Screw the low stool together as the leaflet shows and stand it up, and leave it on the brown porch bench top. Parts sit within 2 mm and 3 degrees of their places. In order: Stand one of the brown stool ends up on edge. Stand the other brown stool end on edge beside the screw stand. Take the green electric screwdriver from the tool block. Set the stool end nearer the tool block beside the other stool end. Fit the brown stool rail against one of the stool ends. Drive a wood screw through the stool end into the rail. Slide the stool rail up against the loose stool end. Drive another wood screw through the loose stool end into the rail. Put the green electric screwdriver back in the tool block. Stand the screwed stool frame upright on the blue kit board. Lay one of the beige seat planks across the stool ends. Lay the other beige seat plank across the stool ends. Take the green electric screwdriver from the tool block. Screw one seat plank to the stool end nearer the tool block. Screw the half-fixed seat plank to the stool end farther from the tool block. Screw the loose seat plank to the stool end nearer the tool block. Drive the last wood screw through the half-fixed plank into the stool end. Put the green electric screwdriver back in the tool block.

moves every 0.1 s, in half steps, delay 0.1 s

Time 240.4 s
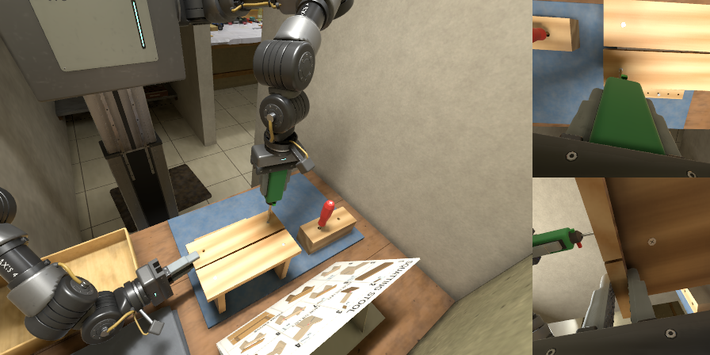C543 R474646329577500564501600500015e381596318 L518611357501600500406501465042e537513407

hold
L506528497
hold
hold
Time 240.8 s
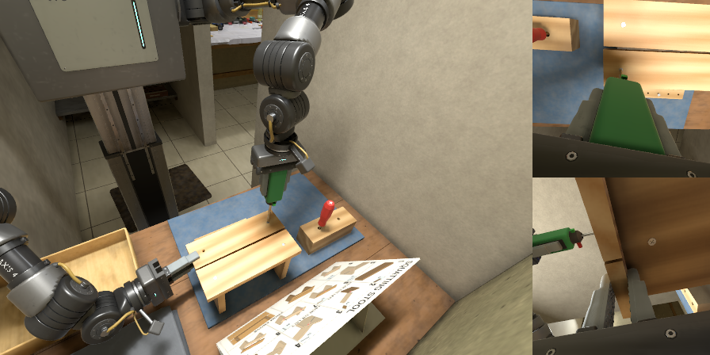C543 R474646329577500564500600500015e381596318 L518611357501600500406501465042e537513407

hold
hold
hold
hold
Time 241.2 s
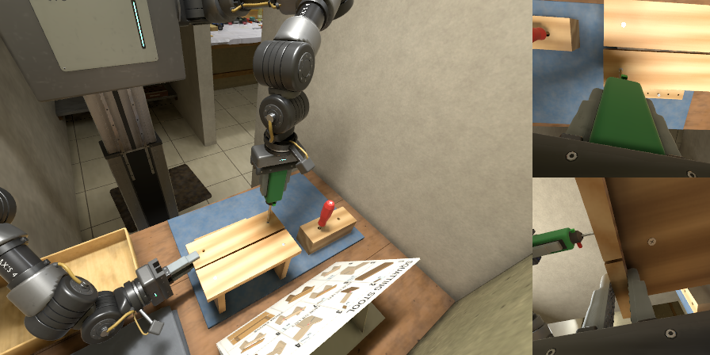C543 R474646330577500564500600500015e381597318 L518611357501600500407501465042e537513407

hold
R507504499
R506504500
R506504500500502500500
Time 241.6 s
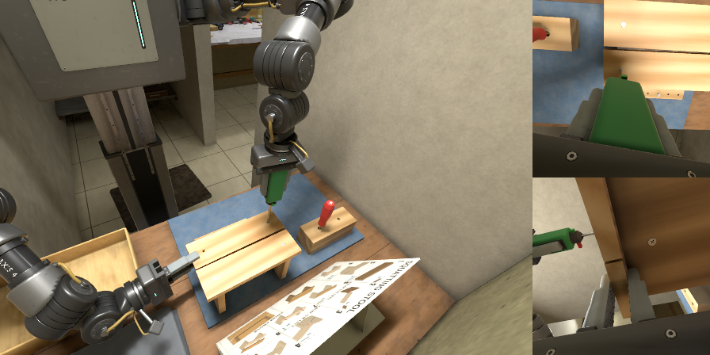C543 R474646330577500564500600500015e381597318 L518611357501600500407501464042e537513407

R504506501
R504504501
R504504501500502500500
R504504501
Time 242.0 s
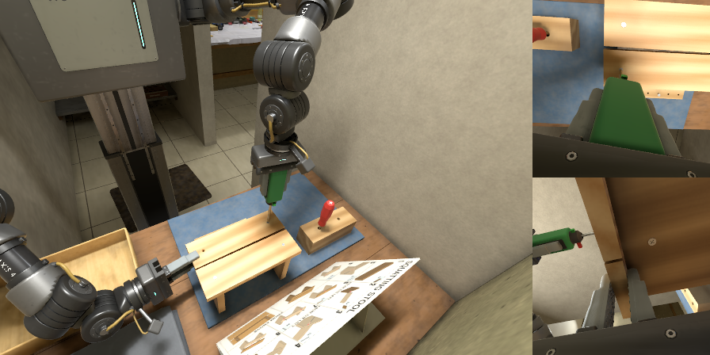C543 R474646330578500563500600500015e380597318 L518611357501600500406501465042e537513407

hold
hold
L504520499
R503504500 L503514500
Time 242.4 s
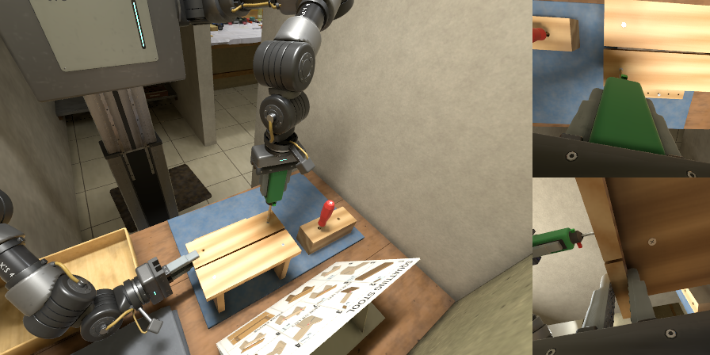C543 R474646330578500563500600500015e379597318 L518611357501600500406501465042e537513407

R503502500 L503508500
L503500500
L501482499
L496466501
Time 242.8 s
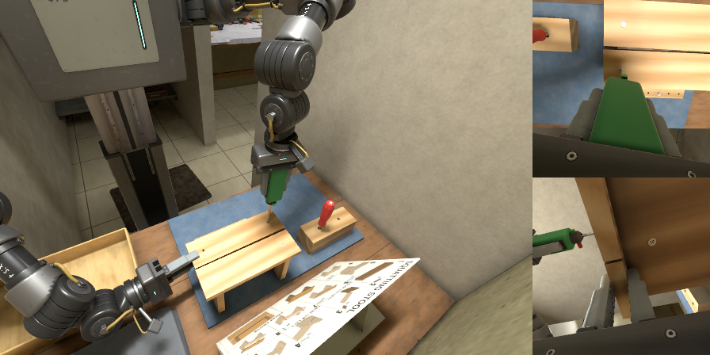C543 R474646330578500563500600500015e378598318 L518610357501600499406500467042e537512408

L469462514e496468507
L435476531499498501500e493476501
L410502531e486498480
L397530524501500501500e479520459
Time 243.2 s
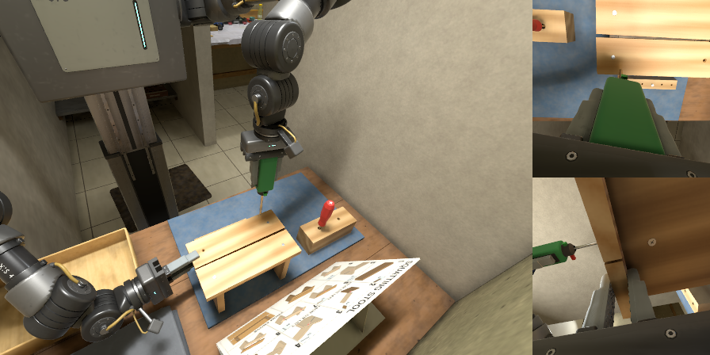C543 R474646330578500563500600500015e378597318 L507606361501600497406500466042e536508408

L400554513e465536439
Re501504501 L405568507
L418574503
L432572503
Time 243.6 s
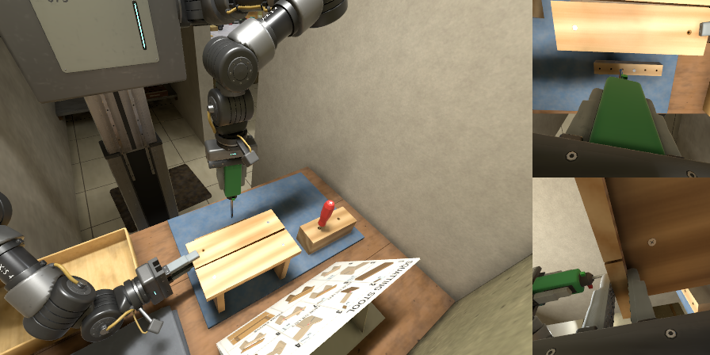C543 R474646330578500563500600500015e379598318 L487618363500600498406500466042e529517395

L456562501
L477544500
L492524500
L499508501500502500500
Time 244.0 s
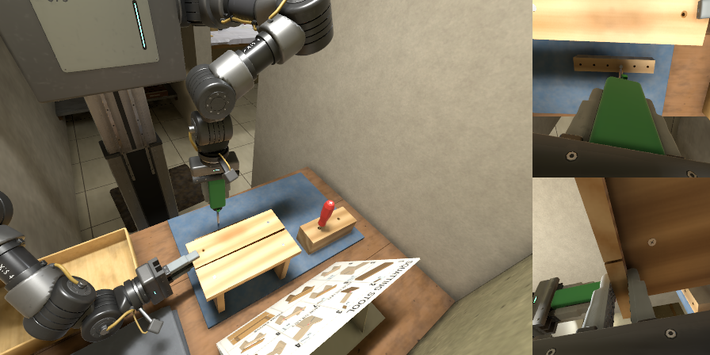C543 R474646330578500563500600500015e379598318 L481628363500600499406500466042e525526390

hold
hold
hold
L500510500
L501522501
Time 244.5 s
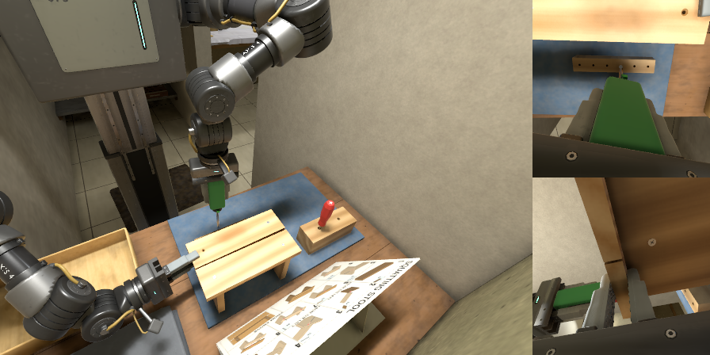C543 R474646330578500563500600500015e379598318 L481629363500600498406500467042e525526390

L501526501
L501520501
L500516500
L500514500
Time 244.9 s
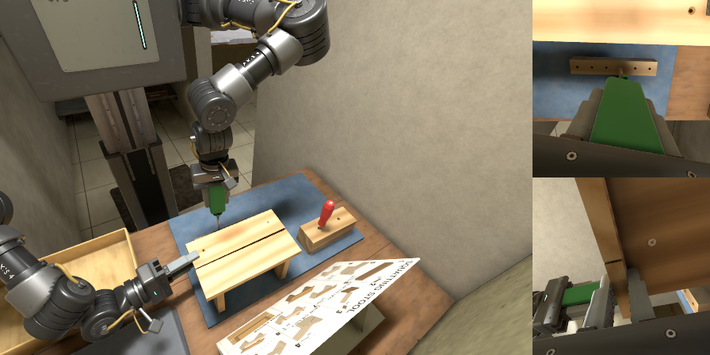C543 R474646330578500563500600500015e379598318 L481634363500600499406500467042e525530389

hold
hold
L501504501
hold
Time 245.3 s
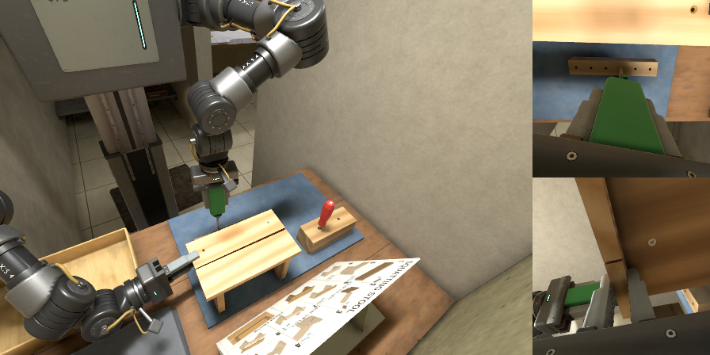C543 R474646330578500563500600500015e379598318 L481635363500600498406500467042e525531389

hold
hold
hold
L501498499
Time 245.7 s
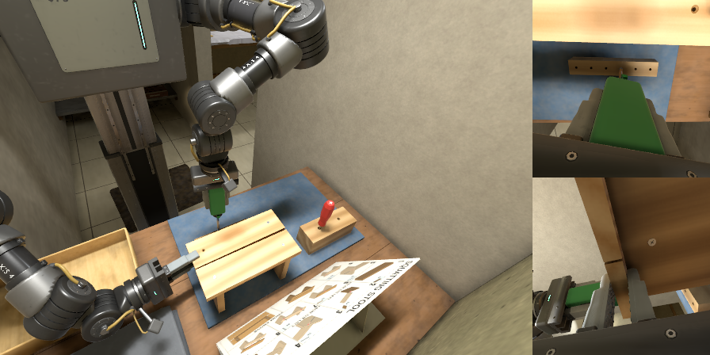C543 R474646330578500563500600500015e379598318 L481635363500600498406500467042e525531389

L501486499
L501472499
L500458500
L501450501
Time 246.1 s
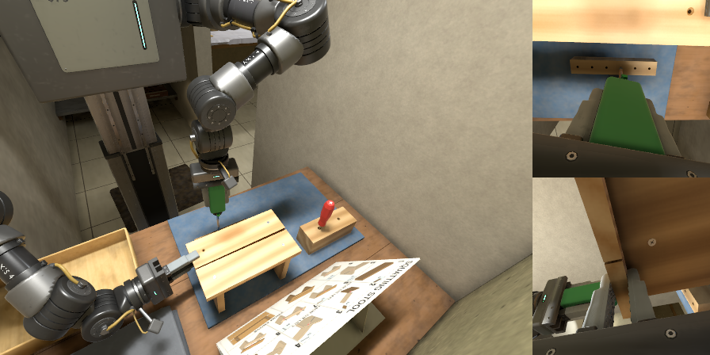C543 R474646330578500563500600500015e379598318 L481630363500600499406500467042e525528390

L506430494503500500500e499438507
L511412489507500501500e501424513
L521398476508500503500e497416517
L531396466510498504500
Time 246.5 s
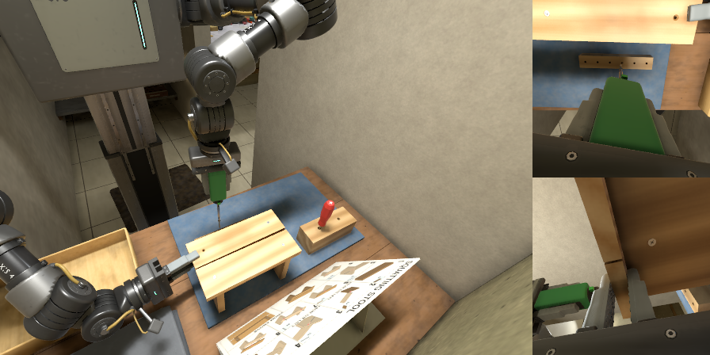C543 R474646330578500563500600500015e379597318 L483614361499600502406500467042e525514392

L542402452508498503500
L549412439506500503500
L555432425500500500500
L561448414496500499500
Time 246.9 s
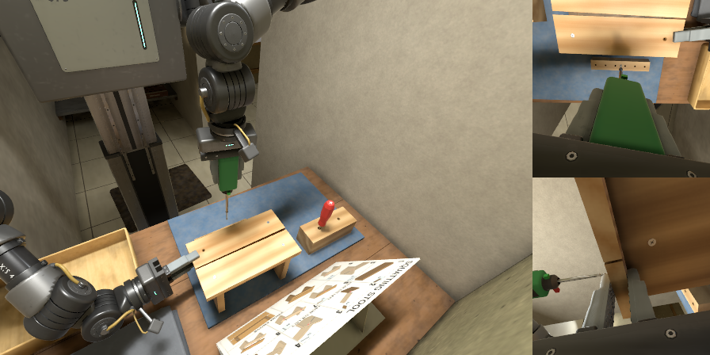C543 R474646330578500563500600500015e379598318 L493596349497600506406499467042e523502394

L562468412490500496500
L557484418489500494500
L540504441490500496500
L524516465493500496500
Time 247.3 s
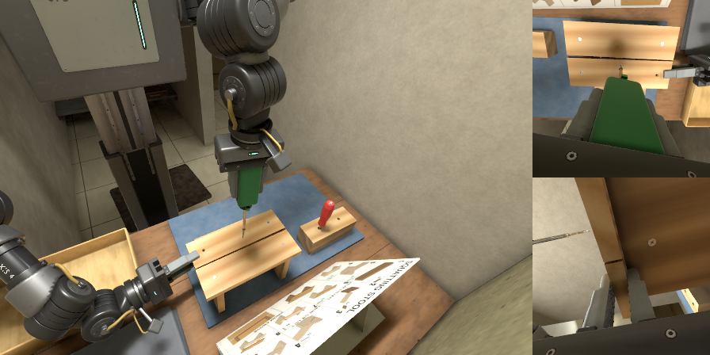C543 R474646330578500563500600500015e379598318 L504593333500600500406500467042e518502390

L511516486
hold
L500500500
hold
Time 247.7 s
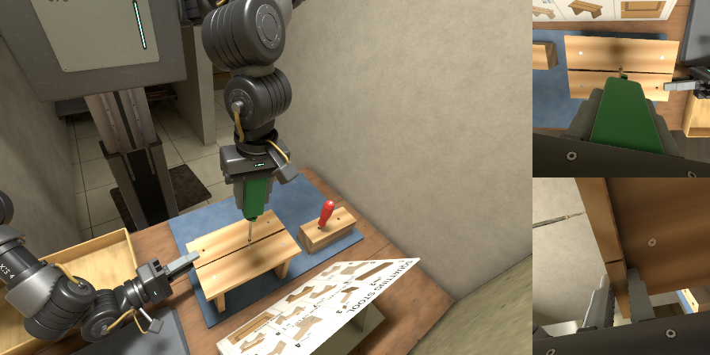C543 R474646330578500563500600500015e379598318 L505595332501600498406501467042e518504389

hold
L484500501
L466502503e489492494
L446502503
L438502503
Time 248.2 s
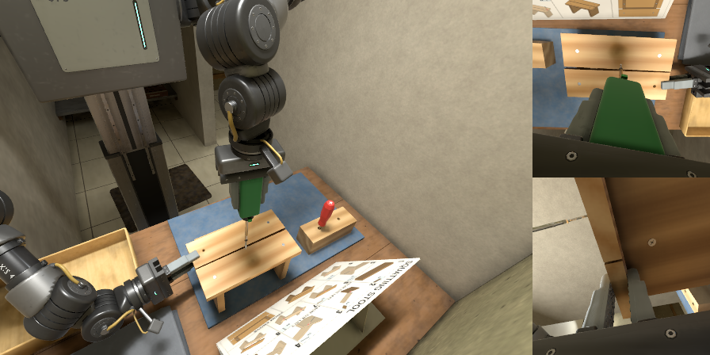C543 R474646330578500563500600500015e379598318 L501595332501600498406500467042e516503388

L435504503
L434504504
L434504504501502501500
L436502504
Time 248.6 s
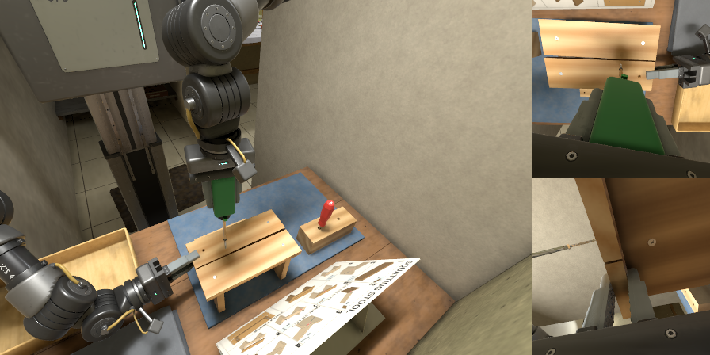C543 R474646330578500563500600500015e379598318 L487596332501600498406501467042e511504384

L446502503
L459502501
L476500501
L492500503
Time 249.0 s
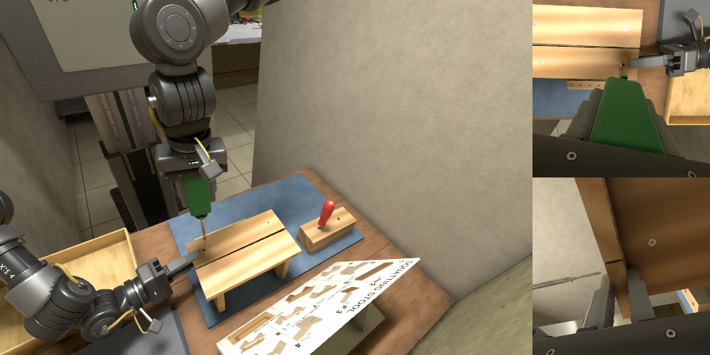C543 R474646330578500563500600500015e379598318 L477597333501600499405500467042e507504381

L501510501
L503522500
L500524500
L500518500
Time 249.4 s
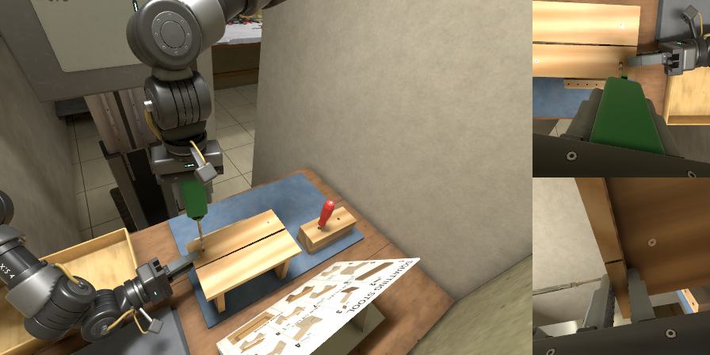C543 R474646330578500563500600500015e379598318 L477600333501600499406500467042e508507381

L500516500
L501516501
L500518503
L500516500
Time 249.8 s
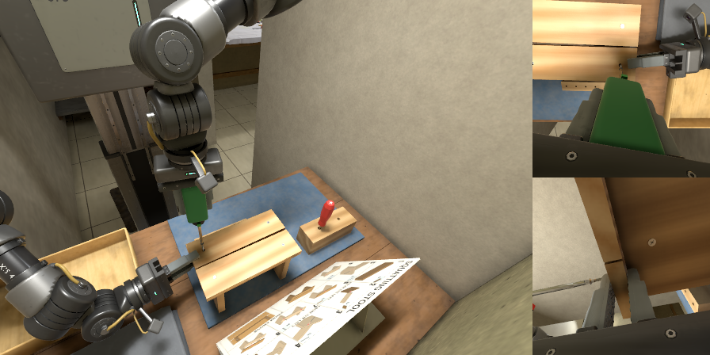C543 R474646330578500563500600500015e379598318 L476604333501600499405500467042e508510380

hold
L500504500
hold
hold
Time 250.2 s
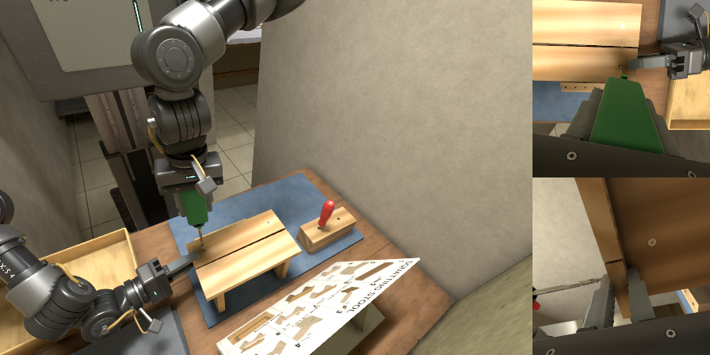C543 R474646330578500563500600500015e379598318 L476605333501600499406501467042e508510380

hold
hold
hold
hold
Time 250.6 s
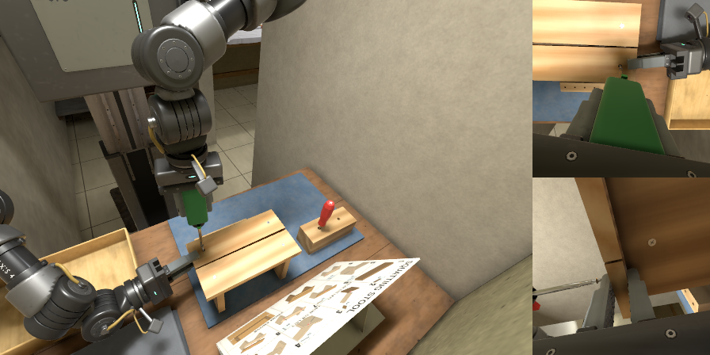C543 R474646330578500563500600500015e379598318 L476605333501600499406500467042e508510380

hold
hold
hold
hold
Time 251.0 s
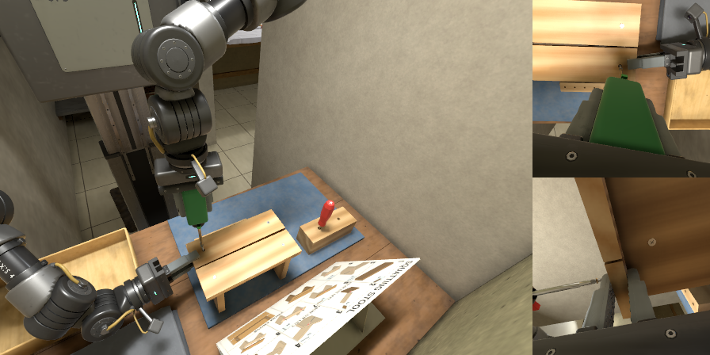C543 R474646330578500563501600500015e379598318 L476605333501600499406500467042e508510380

hold
hold
hold
hold
